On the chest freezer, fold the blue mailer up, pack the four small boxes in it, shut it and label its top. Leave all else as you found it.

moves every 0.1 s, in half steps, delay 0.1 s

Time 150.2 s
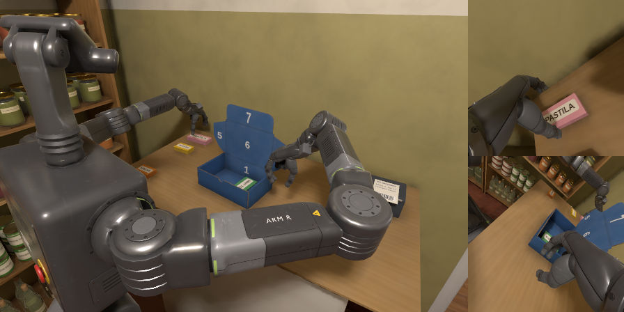C529 R535618418500600500416500555032t515523624i524570625m506570625r490541566l479539560e548579332 L457636558504599510450510414087t515505625i524403625m506401626r490460566l479461559e391594474

L498546497498500501500t500496500i500505500m500505500
L500540496t500496500i500505500
L501522497t500496500i500505500m500505500
Lt500496500i500505500m500505500
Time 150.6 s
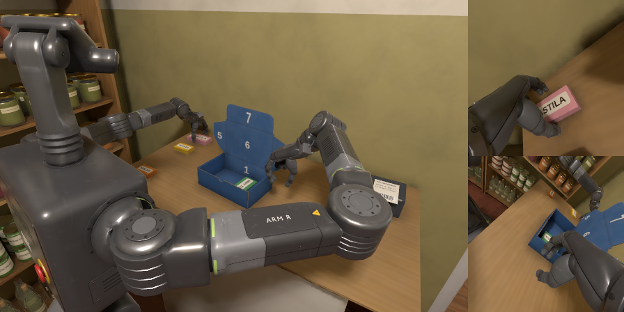C529 R535618418500600500416500555032t515523624i524570625m506570625r490541566l479539560e548579332 L457647558503600508450509414076t515499625i524410625m506407626r490460566l479461559e392599473

L499498498t500496500i500505500m500505500
Lt500496500i500505500m500505500
Lt500496500i500505500m500505500
Lt500496500i500505500m500505500
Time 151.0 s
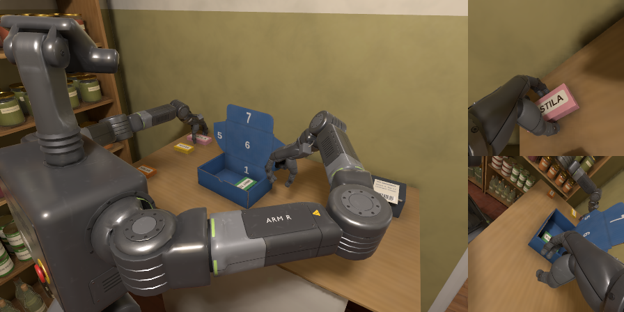C529 R535618418500600500416500555032t515523624i524570625m506570625r490541566l479539560e548579332 L457648558503600508450509414065t515495625i524416625m506413626r490460566l479461559e392599473

Lt500496500i500505500m500505500
Lt500496500i500505500m500505500
Lt500496500i500505500m500505500
Lt500496500i500501500m500506500
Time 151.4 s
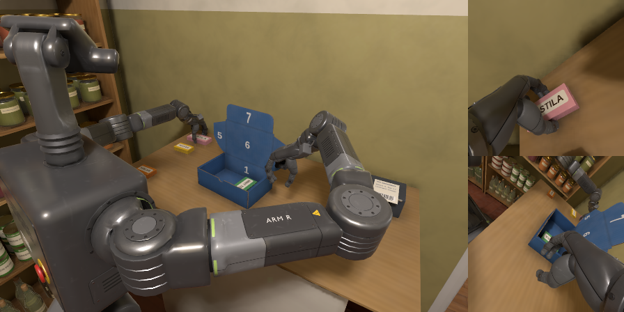C529 R535618418500600500416500555032t515523624i524570625m506570625r490541566l479539560e548579332 L457648558503600508450509414055t515490625i524421626m506419626r490460566l479461559e392599473

Lt500501500m500505500
Lt500498500i500502500m500501500
Lt500491499i500505499m500503498r500500499l500500499
Lt500484499i499507499m500505498r500500497l500500497
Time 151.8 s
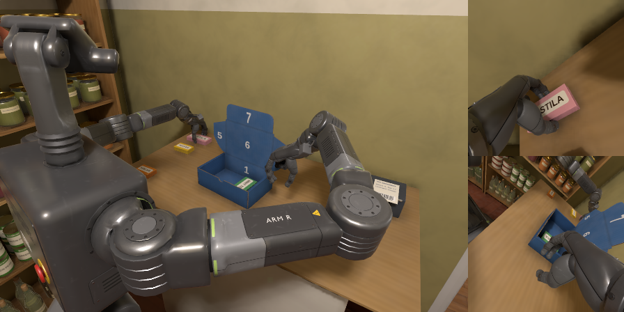C529 R535618418500600500416500555032t515523624i524570625m506570625r490541566l479539560e548579332 L457648558503600508450509414053t515491625i524422626m506423626r490460566l479461559e392599473

Lt501484498i499507499m500506498l501500497
Lt501484498i499508499m500508498r500500497
Lr500500497l501499498
Li499509499l500500498
Lr500500497l500500498
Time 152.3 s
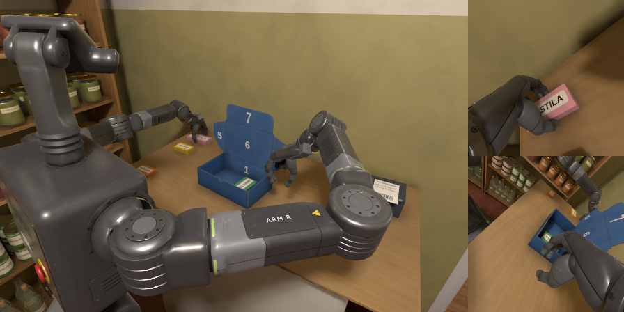C529 R535618418500600500416500555032t515523624i524570625m506570625r490541566l479539560e548579332 L456648558503600508450509414050t515488624i524424625m506423625r490460561l479460555e392599473

L498494497r500499497l500500498
hold
Lm500507499r500499497l500499498
hold
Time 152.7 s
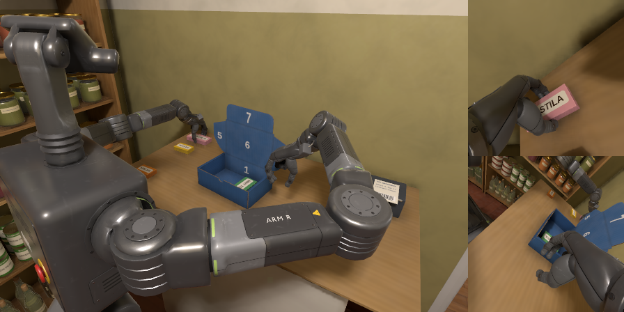C529 R535618418500600500416500555032t515523624i524570625m506570625r490541566l479539560e548579332 L456648558503600508450509414050t515488624i524424625m506423625r490459558l479460553e392599473

hold
L498480497r500499499l500499499
L498462497
L499436498e496468505
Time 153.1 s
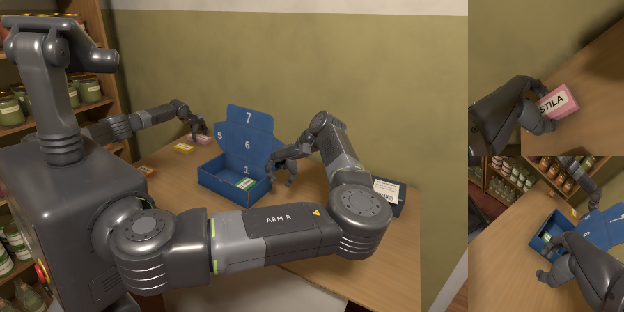C529 R535618418500600499416500555032t515523624i524570625m506570625r490541566l479539560e548579332 L456646558503600508450509414050t515488624i524424625m506423625r490458557l478459551e392599473

L500424493
L499420479500508500500
L496432460500516500500
L493448429500532500500
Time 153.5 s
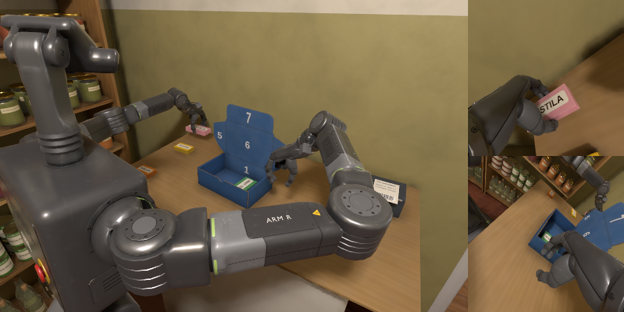C529 R535618418500600500416500555032t515523624i524570625m506570625r490541566l479539560e548579332 L456634557503600508448509415050t515488624i524424625m506423625r490458556l478458551e389593474

L491462399500546500500
L489476380500556500500
L488480368499560498500e409502486
L491482364497562499500
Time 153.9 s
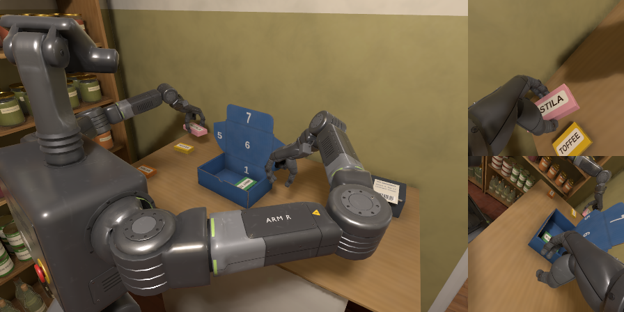C529 R535618418500600500416500555032t515523624i524570625m506570625r490541566l479539560e548579332 L454626537505600508424509436050t515488624i524424625m506423625r490458556l478458551e372594473

L492482363498564501500
L494482367498564501500
L498482369497562499500
L513486377497560499500
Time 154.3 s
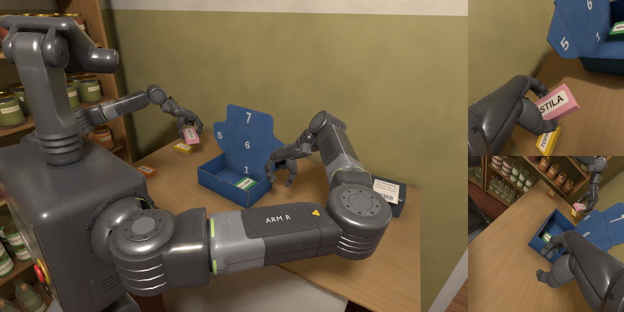C529 R535618418500600500416500555032t515523624i524570625m506570625r490541566l479539560e548579332 L453623511508600505404509472050t515488624i524424625m506423625r490458556l478458551e359593470

L532490386497560499500
L560494396498558501500
L584496408500556500500e579508521
L599498417500554500500
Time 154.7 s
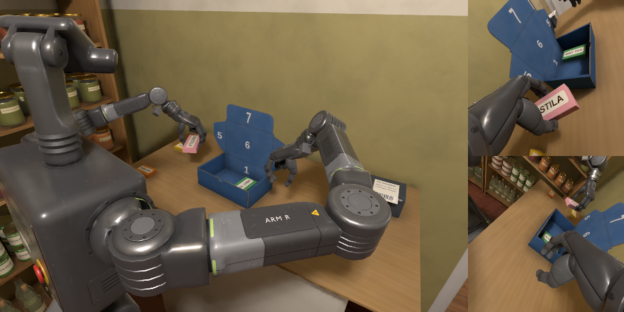C529 R535618418500600500416501555032t515523624i524570625m506570625r490541566l479539560e548579332 L461622489509600501401508511050t515488624i524424625m506423625r490458556l478458551e360595470

L606500420499554498500
L609500422497552499500
L606498424499550498500
L590498437500542500500
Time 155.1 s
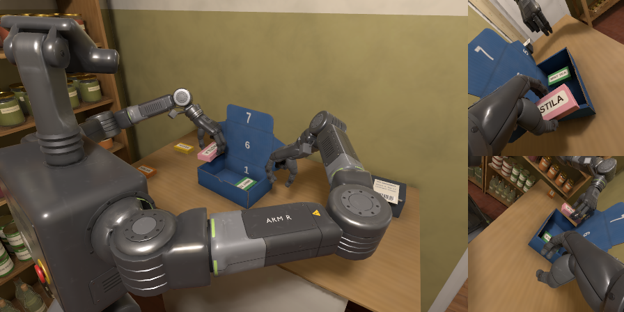C529 R535618418500600499416501555032t515523624i524570625m506570625r490541566l479539560e548579332 L481622474508600497411509545050t515488624i524424625m506423625r490458556l478458551e381597474

L563500454500532500500
L533498474
L510498489501506497500
hold
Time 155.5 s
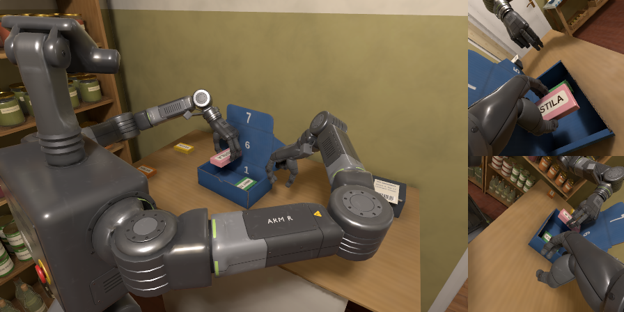C529 R536618418500600500416500555032t515523624i524570625m506570625r490541566l479539560e548579332 L493623466508600496421509561050t515488624i524424625m506423625r490458556l478458551e399598472

hold
L497496499500500500500
hold
hold
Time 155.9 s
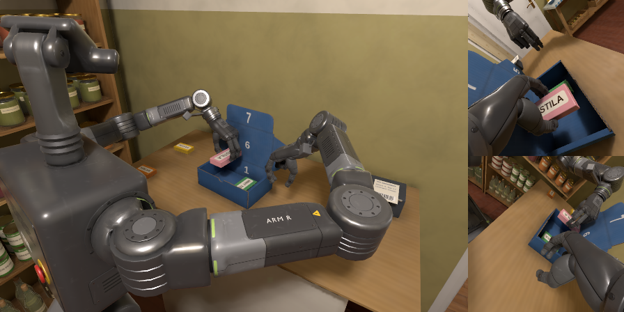C529 R535618418500600500416500555032t515523624i524570625m506570625r490541566l479539560e548579332 L493623466508600496422509561050t515488624i524424625m506423625r490458556l478458551e399598472

L498526497e497506499
L497556495
L496576493
L495576496
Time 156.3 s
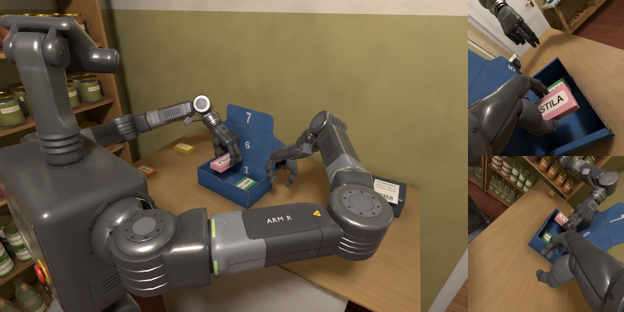C529 R535618418500600500416500555032t515523624i524570625m506570625r490541566l479539560e548579332 L493630465508600496422509561050t515488624i524424625m506423625r490458556l478458551e398599472

L497574499
L497568499
L499550498
L499532498
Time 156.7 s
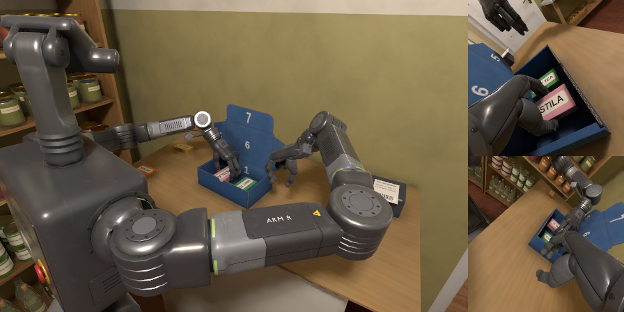C529 R535618418500600500416500555032t515523624i524570625m506570625r490541566l479539560e548579332 L492644465508600496422509561050t515488624i524424625m506423625r490458556l478458551e397607470

L499514498
hold
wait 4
L498496501
hold
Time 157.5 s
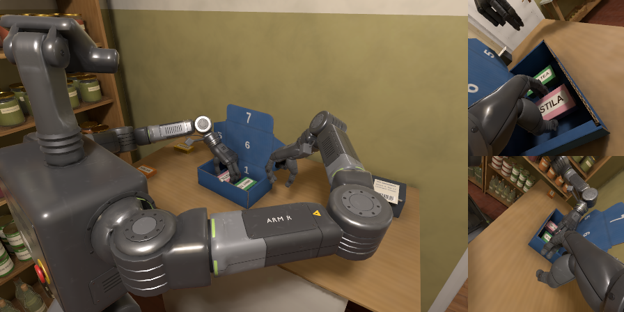C529 R535618418500600500416500555032t515523624i524570625m506570625r490541566l479539560e548579332 L492647465508600496422509561050t515488624i524424625m506423625r490458556l478458551e396609469

hold
hold
L497500499t501492499i500504499m500504499
Lt500501500i500501500m500501500
Li500499500m500499500
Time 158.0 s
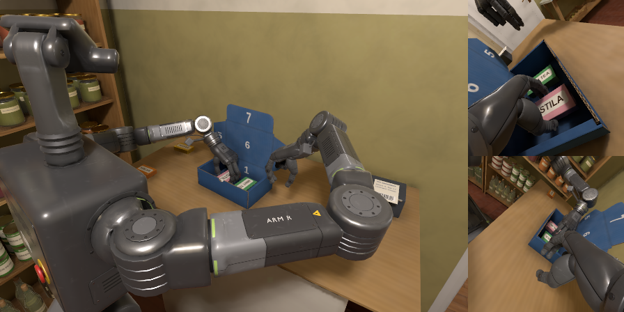C529 R535618418500600500416500555032t515523624i524570625m506570625r490541566l479539560e548579332 L492648465508600496422509561050t515489624i524424625m506423625r490458556l478458551e396609469

Lt500501500i500498500m500498500
L499496498t500501500i500497500m500497500
L499490498t500502500i500497500m500497500
L499458498t500508500i500490500m500490500r500501504l501502502e503476508
L499422498t500512500i500485500m500486500l501502503
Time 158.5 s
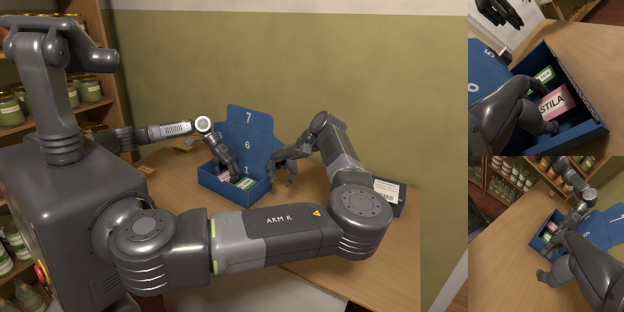C529 R535618418500600500416500555032t515523624i524570625m506570625r490541566l479539560e548579332 L492647465508600496422509561055t515491624i524421625m506421626r490458556l478458551e396609469

L497398499t500513500i500484500m500484500r500503504l501502505
L494398499501498502500t500507500r500501505
L484408508501492502500i500495500
L466424521499482503500r500499503l500500502
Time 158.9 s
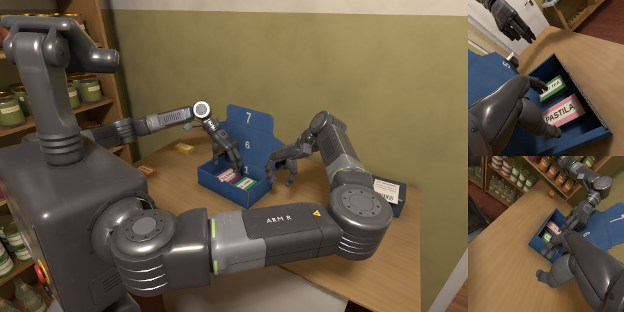C529 R535618418500600500416500555032t515523624i524570625m506570625r490541566l479539560e548579332 L492631465508600496421509561087t515505624i524403626m506403626r490461562l479461556e397601472

L434454546498462501500r500500502l500500502
L408482564498446501500r500500502e388484509
L390498576498436504500l500500502
L386502578498434504500
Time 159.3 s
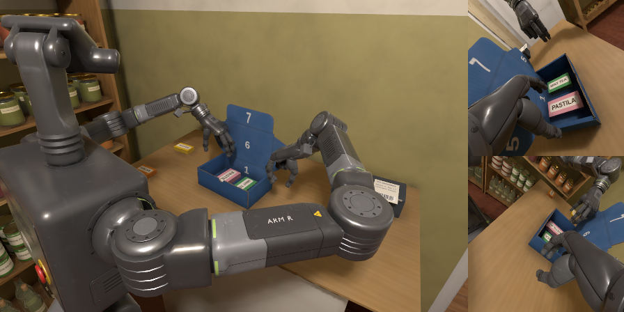C529 R536618418500600500416500555032t515523624i524570625m506570625r490541566l479539560e548579332 L482621473508600497409508542088t515505624i524402626m506402626r490460565l479461558e384596474

L389504579498432504500
L395506582498432504500
L410510589499430506500
L423516600499428506500
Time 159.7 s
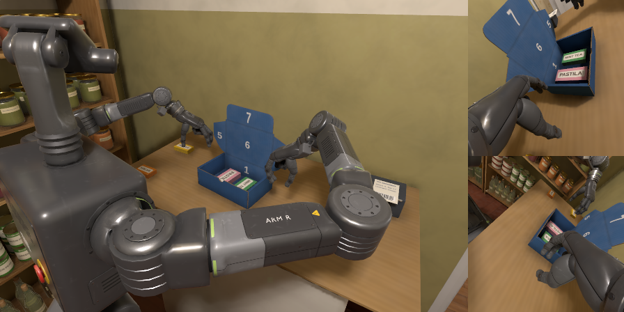C529 R535618418500600500416500555032t515523624i524570625m506570625r490541566l479539560e548579332 L460622489506600499400506497088t515505624i524402626m506402626r490460566l478461559e361594471

L440522611499424506500e473490491
L453528617499422506500e497494499
L461532623499420506500
L466532620500422504500
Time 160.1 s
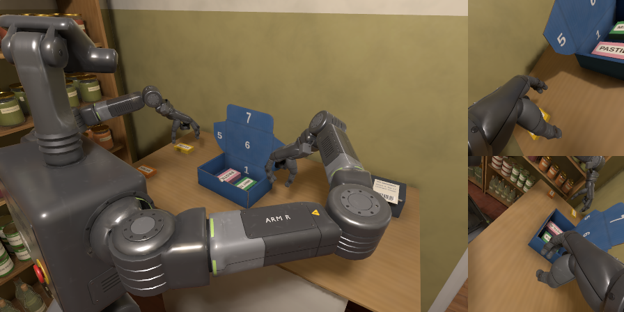C529 R535618418500600500416500555032t515523624i524570625m506570625r490541566l479539560e548579332 L447626511503600499414502449088t515505624i524402626m506402626r490460566l478461559e354592469

L472526602500434504500
L480518574502452503500
L489508540501472502500
hold
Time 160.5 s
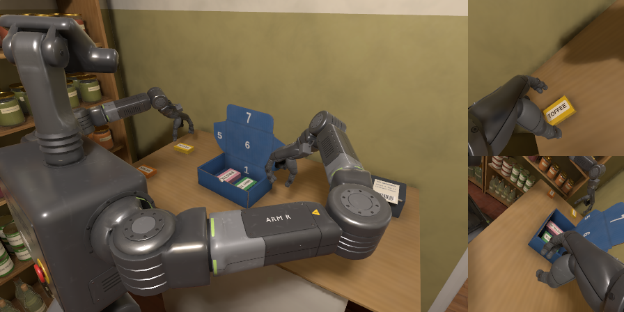C529 R535618418500600499416501555032t515523624i524570625m506570625r490541566l479539560e548579332 L441632532501600499445500417088t515505624i524402626m506402626r490460566l478461559e360593471

L502498499501498502500
L502498496
hold
hold
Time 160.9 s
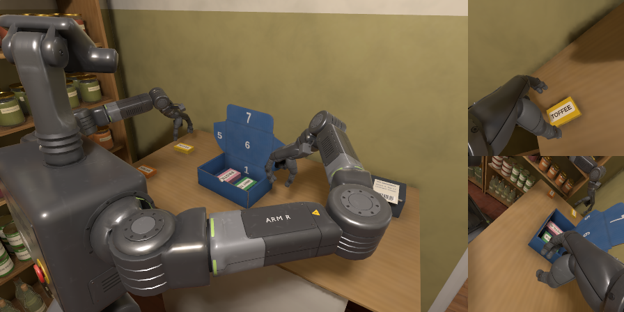C529 R535618418500600500416501555032t515523624i524570625m506570625r490541566l479539560e548579332 L440632533500600500449500414088t515505624i524402626m506402626r490460566l478461559e361594471

hold
L502498496
hold
hold
hold
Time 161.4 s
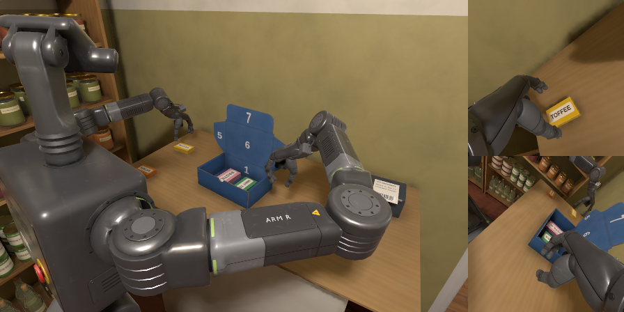C529 R535618418500600500416500555032t515523624i524570625m506570625r490541566l479539560e548579332 L441633533500600500449500414088t515505624i524402626m506402626r490460566l478461559e361594471

L499522494t500497500i500502500m500502500
L499548491t500495500i500504500m500504500
L499560491t500495500
L500554493t500495500i500504500m500504500
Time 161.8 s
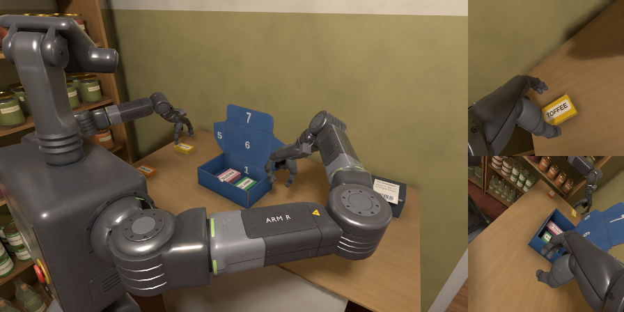C529 R535618418500600500416500555032t515523624i524570625m506570625r490541566l479539560e548579332 L441639533500600500449500414081t515501624i524405626m506405626r490460566l478461559e361595471

L500546496t500495500i500504500m500504500
L499540498t500495500m500504500
L501522497t500495500i500504500m500505500
Lt500495500i500504500m500505500
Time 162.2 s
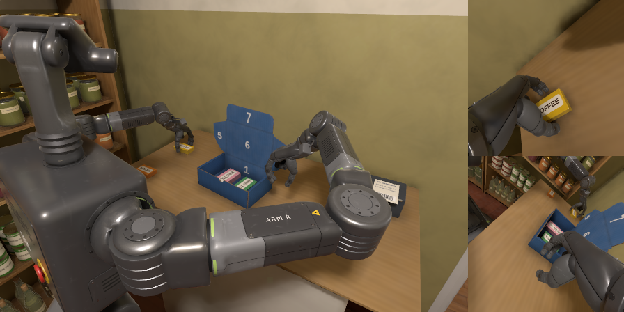C529 R535618418500600500416500555032t515523624i524570625m506570625r490541566l479539560e548579332 L441648532500600500449500414071t515495624i524409626m506409626r490460566l478461559e361599470

Lt500496500m500505500
Lt500496500i500504500m500505500
L499498498t500496500i500504500m500505500
Lt500496500m500505500
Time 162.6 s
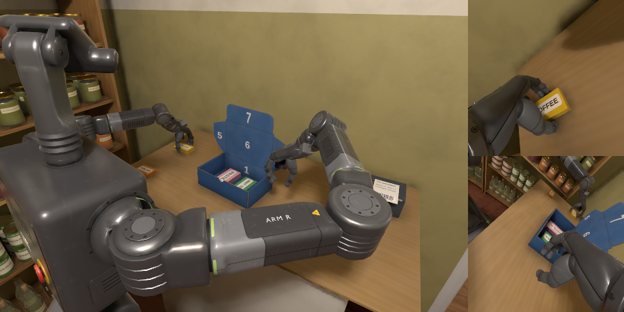C529 R535618418500600500416500555032t515523624i524570625m506570625r490541566l479539560e548579332 L441648532500600500449500414061t515490624i524414626m506416626r490460566l478461559e361599470

Lt500496500i500504500m500505500
Lt500496500i500504500m500506500
Lt500496500i500504500m500506500
Lt500496500i500505500m500506500
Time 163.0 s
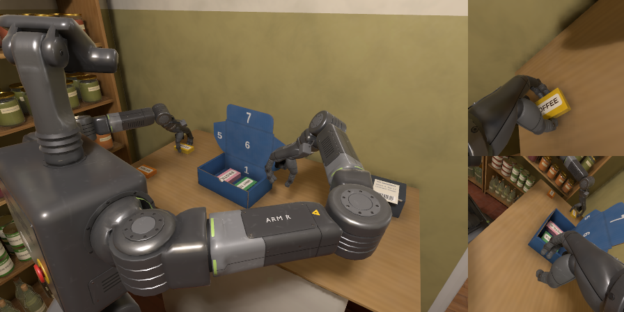C529 R535618418500600500416500555032t515523624i524570625m506570625r490541566l479539560e548579332 L441649532500600500449500414051t515486624i524419626m506422626r490460566l478461559e361599470

Lt500501500i500505500m500501500
Li500505500m500500499
Li500506500
Li500503500
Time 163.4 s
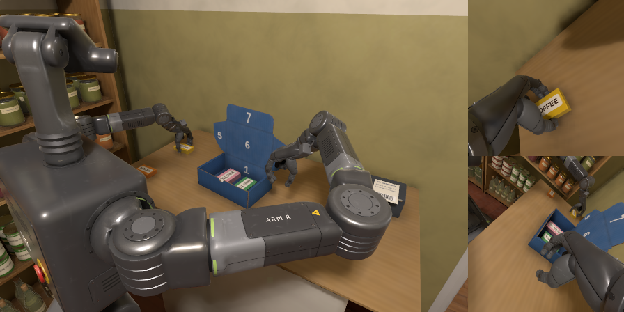C529 R535618418500600500416500555032t515523624i524570625m506570625r490541566l479539560e548579332 L441649532500600500449500414049t515487625i524424626m506423626r490460566l478461559e361599470

L499496498t500493499i500502499m500504499
Lt501487499i499504499m500506499r500500497l501500498
Lt501483498i499506499m500508499
Lt501485498i499507499r500500497l501499497
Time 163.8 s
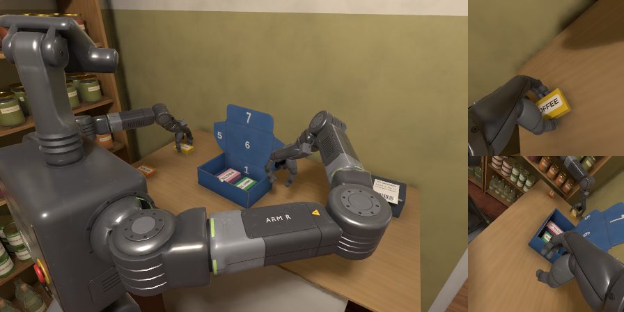C529 R535618418500600500416500555032t515523624i524570625m506570625r490541566l479539560e548579332 L441649532500600500449500414046t515486624i524425625m506425625r490460565l479461559e361599470

Lt501485498i499509499m500508498r500500497l501500497
Lr500500497
L499496498r500500497l500500498
hold
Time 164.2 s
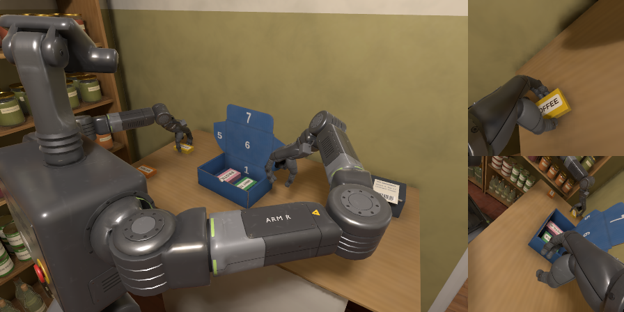C529 R535618418500600500416501555032t515523624i524570625m506570625r490541566l479539560e548579332 L441649532500600500449500414045t516485624i523425626m506425625r490460561l479461555e361599470

Lr500499497l500500498
hold
Lt500485498l500499498
L501488497e499490503
L501472497r499499499l500499499
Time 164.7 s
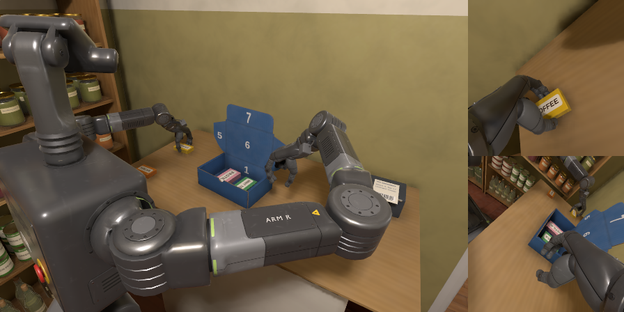C529 R535618418500600500416501555032t515523624i524570625m506570625r490541566l479539560e548579332 L441648532500600500449500414045t515485624i523425626m507425625r491460558l479460553e361599470

L501452497
L500432496500502500500
L501424490500508500500t501485498r500499499l500499499
L505426478500516500500
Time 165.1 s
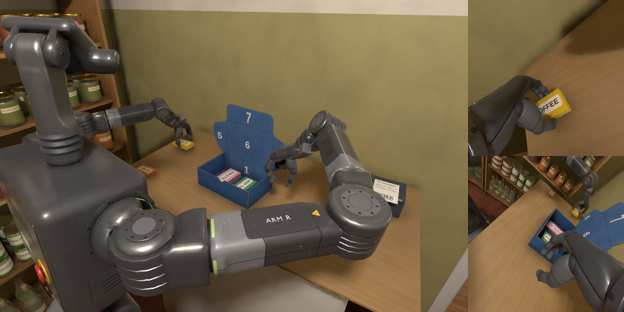C529 R535618418500600499416500555032t515523624i524570625m506570625r490541566l479539560e548579332 L441641532500600500449500414045t515485624i523426626m507425625r490459557l478459552e360596470

L511440460500528500500
L517450440500544500500
L522462422500560500500
L527470410500570500500
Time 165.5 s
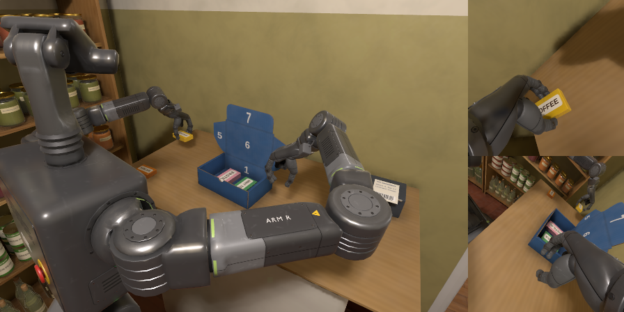C529 R535618418500600499416500555032t515523624i524570625m506570625r490541566l479539560e548579332 L443629526500600500434500425045t515485624i523426626m507425625r490458556l478458551e358593470

L529476404500574500500
L532478400500576500500e497494499
L536480400499574498500
L546482403497568499500
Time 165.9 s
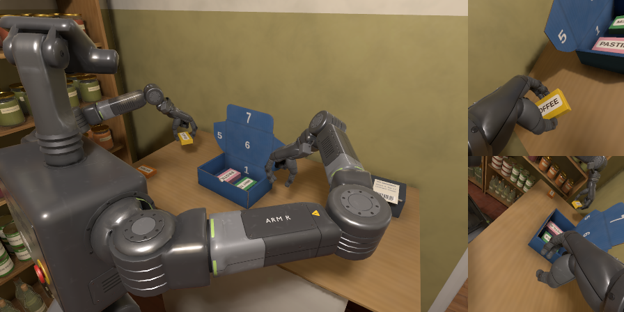C529 R535618418500600500416500555032t515523624i524570625m506570625r490541566l479539560e548579332 L447625510500600501409500458045t515485624i523426626m507425625r490458556l478458551e356592470

L562486407498560501500
L577490412498552501500
L590496418500544500500
L598500420499540498500
